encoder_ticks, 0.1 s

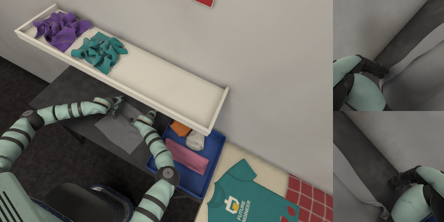R joints 84 26 -84 64 62 -64 92, 659 -40 812, 5 0 -100, 100 0 5, 81, tips 13 -7 103, 18 89 104, 3 89 105. L joints 60 40 -52 82 52 -75 76, 636 162 813, 5 0 -100, -100 0 -5, 81, tips 13 6 103, 18 -88 105, 4 -90 105. Torso joints 216. Base. Camera 268 -220 1776, 45 11 -89, 46 -88 12
3003,2347,1094,2778,2751,1316,3093,81,13,-7,103,18,89,104,3,89,105,2730,2502,1452,2985,2642,1193,2916,81,13,6,103,18,-88,105,4,-90,105,216,0,0,2048

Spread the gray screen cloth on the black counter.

3001,2346,1093,2776,2746,1318,3095,80,14,-6,103,18,89,104,3,89,105,2745,2493,1453,2954,2676,1188,2893,81,13,5,103,18,-89,104,3,-90,105,216,0,0,2048
